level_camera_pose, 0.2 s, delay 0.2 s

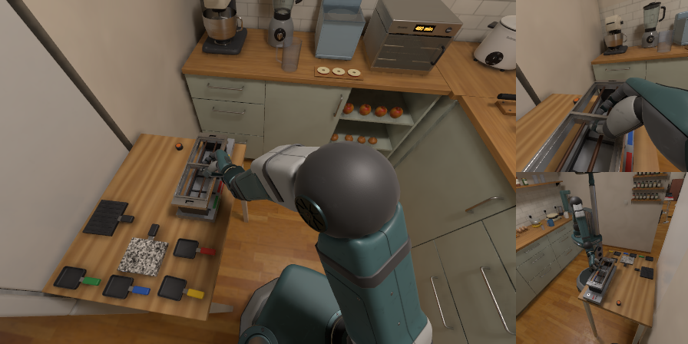R -186 585 420, -78 61 16, 16 -5 99, 5, tips 16 33 124, 16 61 126, 6 45 63. Base. Head 33 56. Camera 698, 0 83 56, 100 0 0
R453646355422561516516495599005t500500500i500500500m500500500 B500500500 E500500

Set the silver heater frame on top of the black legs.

R453646355423561516517495598016t499492500i499508499m500497505
